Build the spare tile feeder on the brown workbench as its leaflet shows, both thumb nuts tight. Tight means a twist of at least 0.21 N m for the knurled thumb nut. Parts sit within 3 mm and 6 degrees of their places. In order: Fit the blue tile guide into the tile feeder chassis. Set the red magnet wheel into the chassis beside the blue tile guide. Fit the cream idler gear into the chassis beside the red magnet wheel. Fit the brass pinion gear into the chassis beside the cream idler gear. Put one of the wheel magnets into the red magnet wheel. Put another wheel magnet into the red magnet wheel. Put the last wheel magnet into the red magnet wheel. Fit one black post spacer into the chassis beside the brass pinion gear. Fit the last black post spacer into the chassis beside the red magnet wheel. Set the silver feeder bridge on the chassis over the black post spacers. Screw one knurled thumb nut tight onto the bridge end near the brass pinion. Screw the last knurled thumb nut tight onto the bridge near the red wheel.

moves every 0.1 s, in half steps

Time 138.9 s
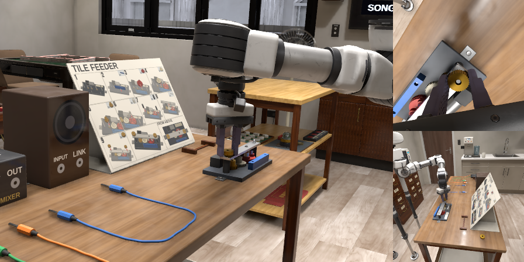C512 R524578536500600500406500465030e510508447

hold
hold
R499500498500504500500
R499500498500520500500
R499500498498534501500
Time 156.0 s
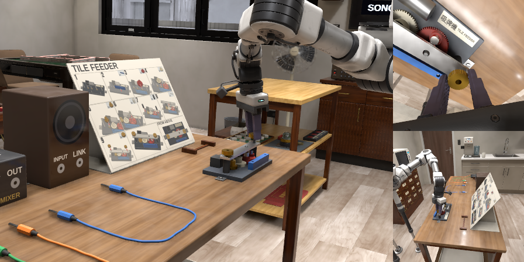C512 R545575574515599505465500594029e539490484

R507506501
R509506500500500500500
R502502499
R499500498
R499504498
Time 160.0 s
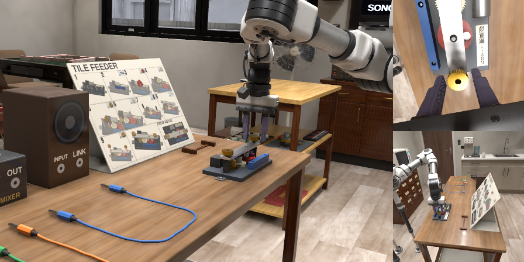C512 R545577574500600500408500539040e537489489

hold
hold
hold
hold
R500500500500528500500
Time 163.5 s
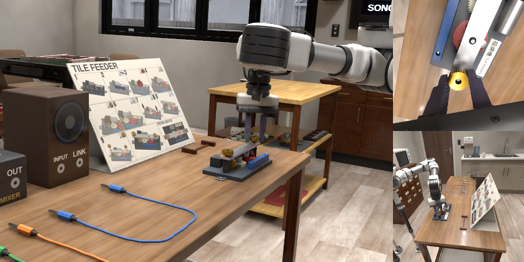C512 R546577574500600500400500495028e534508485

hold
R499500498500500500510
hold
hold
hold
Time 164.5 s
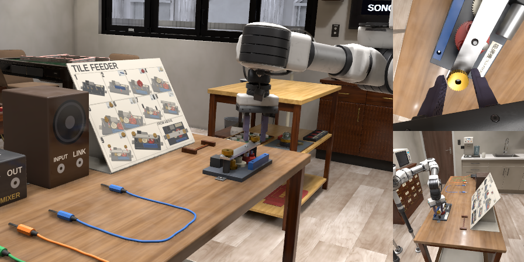C512 R545577574500600500402500480038e534507485

R500500500500396500500e500498500
R500500500500386500500
R500500500500384500500
R500502500498384501500
R500500500498384501500
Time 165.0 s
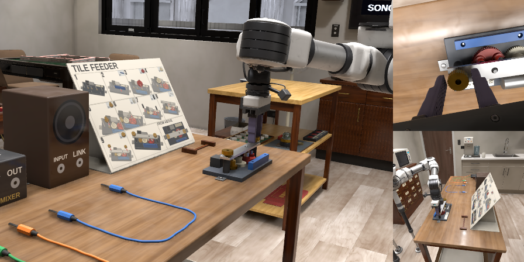C512 R545577574500600499466499406038e534505485

R500500500500384500500
R500500500501384502500e501498497
R500500500501384502500
R500500500500386500500
R500500500500386500500
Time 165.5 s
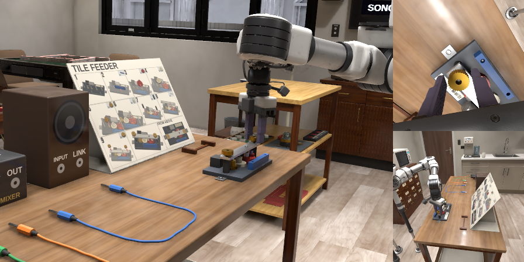C512 R545577574500600500564499423038e534503485

R500500500500384500500
R500500500500384500500
R500500500501384502500
R500500500501384502500
R500500500500384500500
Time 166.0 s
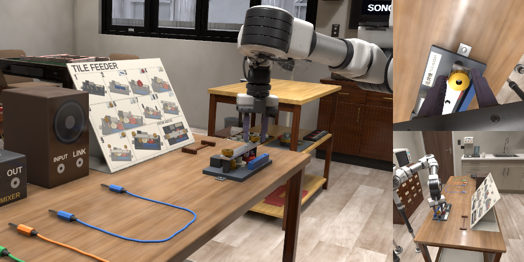C512 R545577574500600500599500517038e535500486

R500500500500384500500e501494502
R500500500500386500500
R500500500501386502500
R500500500500384500500
R500500500500384500500
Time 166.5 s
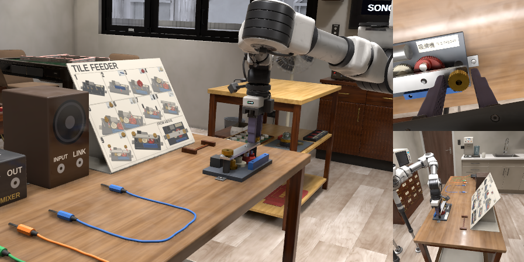C512 R545577574501600500535500594038e535497486

R500500500500384500500
R500500500498386501500e500486504
R501500502498414501500
R500500500500458500500
hold
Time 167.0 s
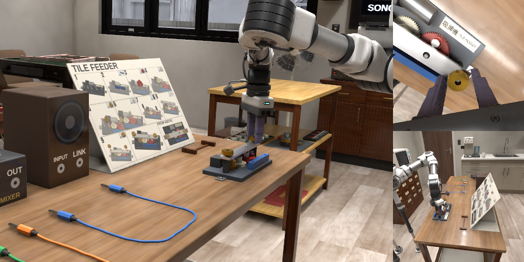C512 R545577574500600500466500594038e536494487

hold
R500500500500500500462
hold
hold
hold
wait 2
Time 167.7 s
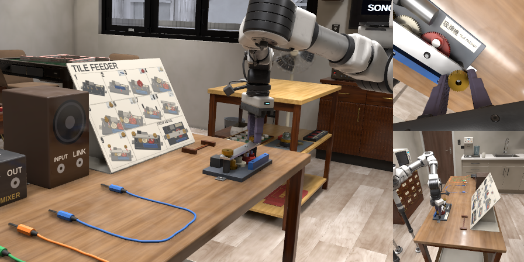C512 R545577574500600500466500594029e536494487

hold
R500500500500530500500
R500500500500574500500
R500500500500606500500
R500500500500614500500
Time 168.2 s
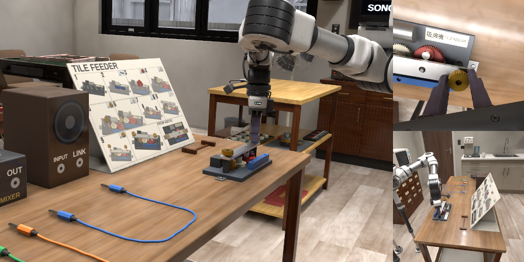C512 R545577574500600500520500598029e535495487

R500500500500616500500
R500500500500616500500
R500500500500616500500
R500500500499616498500
R500500500499616498500e496520497
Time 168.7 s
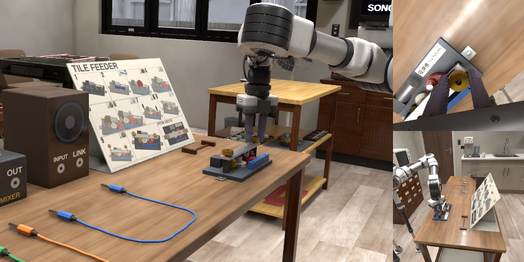C512 R545577574500600500595500532029e535499486

R500500500500616500500
R500500500502616499500
R499500498499616498500
R499500498499614498500
R499500498499614498500
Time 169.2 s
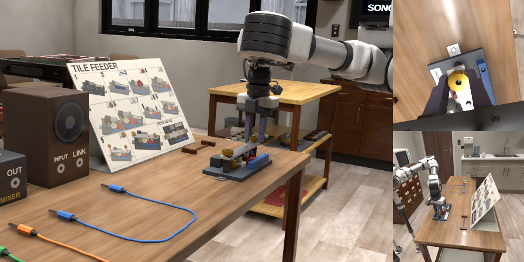C512 R546577574500600500576500435029e534502485

R499500498499616498500
R499500498500616500500
R497500499500616500500
R497500499500616500500
R497500499500616500500
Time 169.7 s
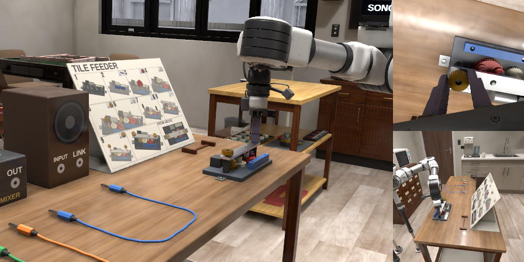C512 R546578574500600500481500402029e534505485

R498500501500616500500
R498500501500616500500
R498500501500616500500
R498500501500616500500
R498500501500614500500e498514501
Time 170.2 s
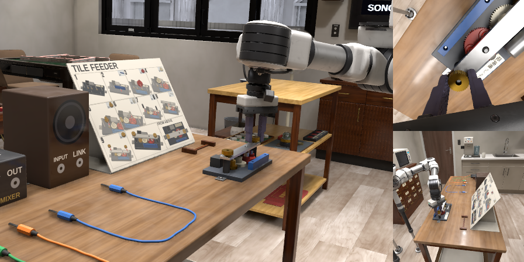C512 R546578574500600500406500467029e534506485

R498500501500586500500
R498500501500542500500
hold
hold
R498500501500500500510
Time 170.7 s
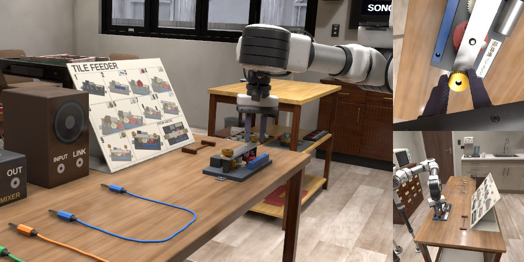C512 R546578574500600500400500495029e534508485

R498500501500500500509
hold
hold
hold
hold
hold
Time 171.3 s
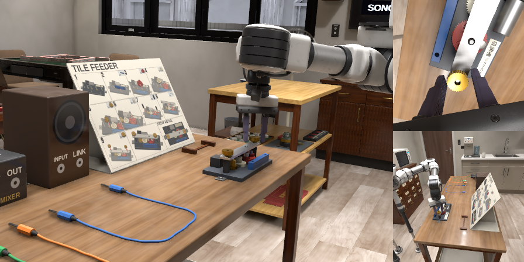C512 R545578574500600500400500495038e534508485

R502500499500470500500
R502500499500426500500
R500500500500394500500
R500500500500386500500
R500500500500384500500
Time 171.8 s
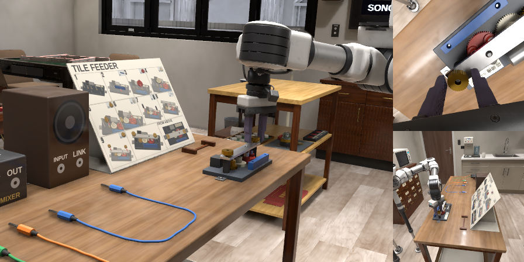C512 R545578574500600500423500436038e534506485

R500500500500384500500
R500500500500384500500e501494502
R500500500500384500500
R500500500500384500500
R500500500498384501500e499494503
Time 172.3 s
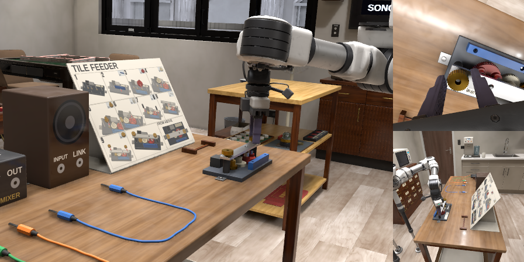C512 R545578574501600500517500402038e534504485

R500500500498384501500
R500500500501386502500
R500500500501386502500
R500500500500384500500
R501500502500384500500e499494503
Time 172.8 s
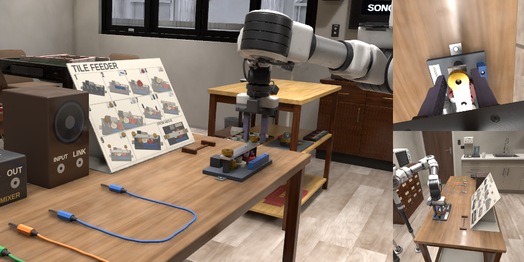C512 R545578574500600500594500465038e535501486

R500500500500384500500
R500500500500384500500
R500500500500384500500
R500500500501384502500
R500500500501384502500
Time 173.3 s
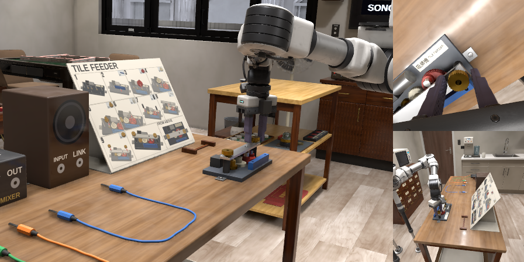C512 R546578574500600500577500564038e535499486

R500500500498384501500e499490503
R500500500500386500500
R500500500500386500500
R500500500500384500500
R500500500500412500500
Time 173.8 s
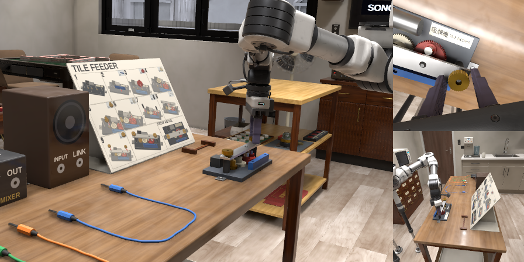C512 R545578574500600500484500599038e535495487

R500500500500458500500
hold
hold
R500500500500500500462
hold
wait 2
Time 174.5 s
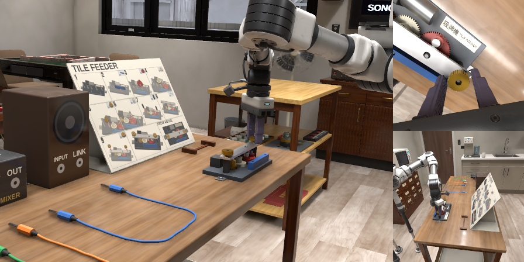C512 R545578574500600500466500594038e536494487

hold
hold
R500500500500510500500
R500500500500552500500
R500500500500592500500
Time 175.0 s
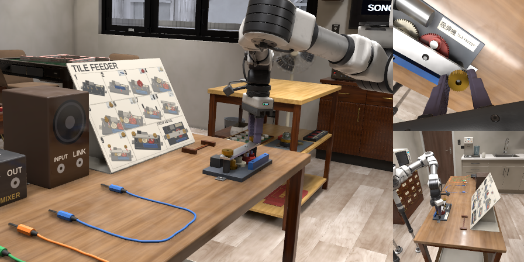C512 R545578574500600500480500598029e536495487

R500500500500612500500
R500500500500616500500
R500500500500616500500e497520495
R500500500500616500500
R500500500500616500500
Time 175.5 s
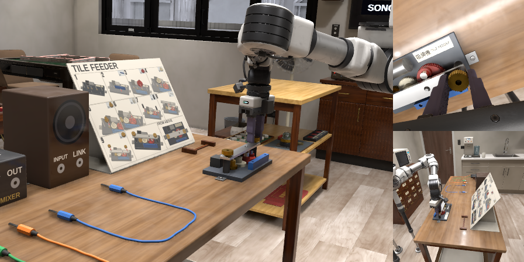C512 R545578574500600500573500568029e535499486

R500500500499616498500
R500500500499616498500
R500500500500616500500
R500500500500616500500
R500500500499616498500
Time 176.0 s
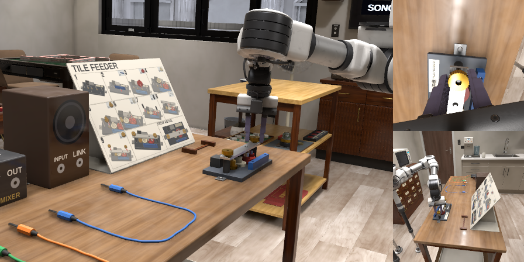C512 R546578574500600500596500470029e534501486

R500500500499616498500
R500500500501616497500
R500500500501616497500
R500500500499616498500
R500500500500616500500
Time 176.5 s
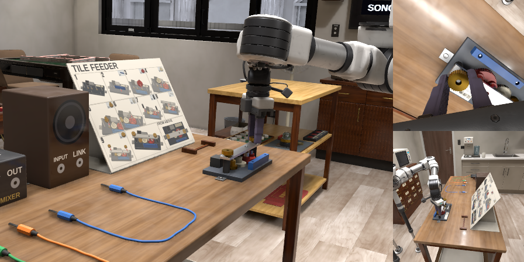C512 R546578574500600500522500403029e534504485

R500500500500616500500
R498500501500616500500e498512501
R498500501500616500500
R498500501500616500500
R498500501500616500500
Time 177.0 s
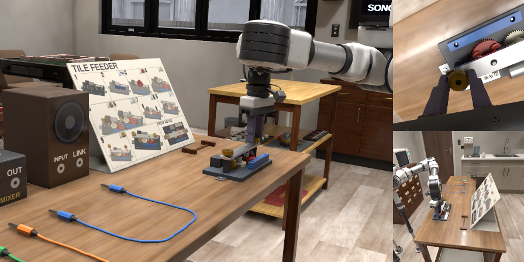C512 R546578574500600500427500432029e534506485

R500500500500614500500
R500500500500604500500
R500500500500566500500
hold
hold
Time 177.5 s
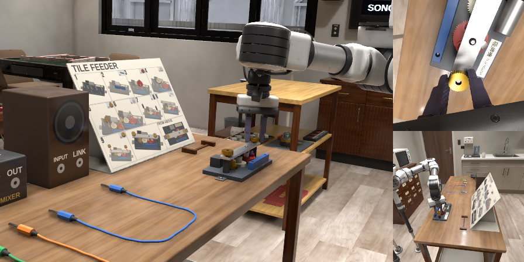C512 R546578574500600500400500495029e534507485

R500500500500500500510
R500500500500500500509
hold
hold
hold
R500500500500470500500
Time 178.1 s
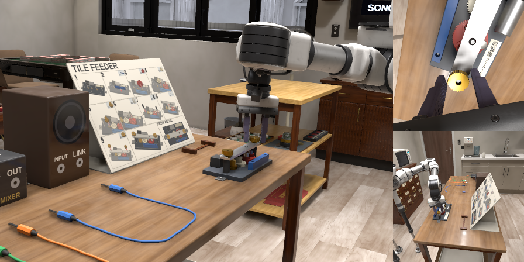C512 R546578574500600500400500495038e534507485

R500500500500426500500e500502500
R500500500500396500500
R500500500500386500500
R500500500500384500500
R500500500500384500500
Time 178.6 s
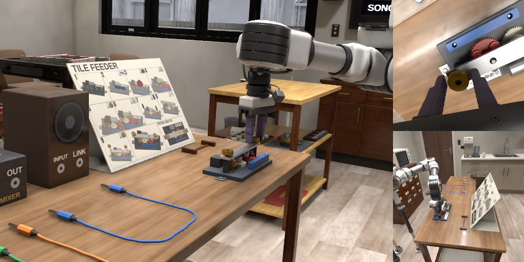C512 R546578574500600500438500421038e534506485

R498500501500384500500e500496500
R498500501500384500500
R500500500500384500500
R500500500500384500500
R500500500498384501500
